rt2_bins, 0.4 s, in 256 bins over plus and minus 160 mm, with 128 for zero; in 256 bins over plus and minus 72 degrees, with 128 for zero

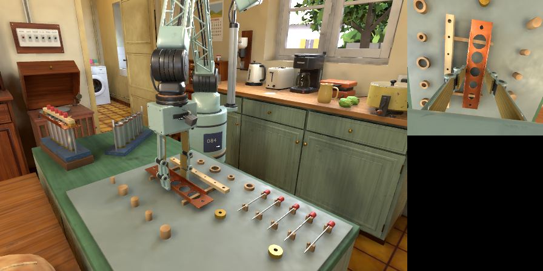R 678 -424 42, 0 0 -100, 27 -96 0, 57. Base. Camera 1318 -637 426, -85 41 -34, 44 90 0

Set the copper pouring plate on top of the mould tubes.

0 115 126 153 128 128 124 185 128 128 128
